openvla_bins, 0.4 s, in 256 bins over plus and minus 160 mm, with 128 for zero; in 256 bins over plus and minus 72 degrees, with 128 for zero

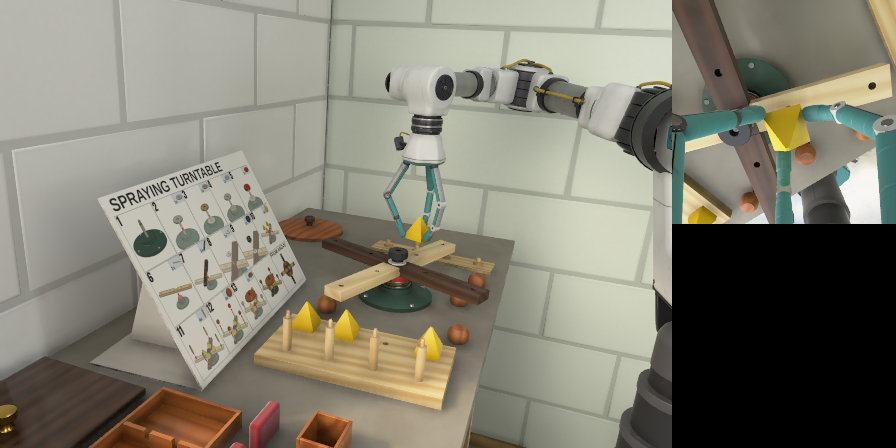R 165 17 1115, -4 95 30, 100 4 3, 41, tips 0 -27 199, 23 13 199, -24 14 199. Base. Camera 1270, 5 -95 -30

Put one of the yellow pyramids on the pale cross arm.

128 130 129 128 128 128 38 128 128 128 128 128 128 127 126 129 128 128 128
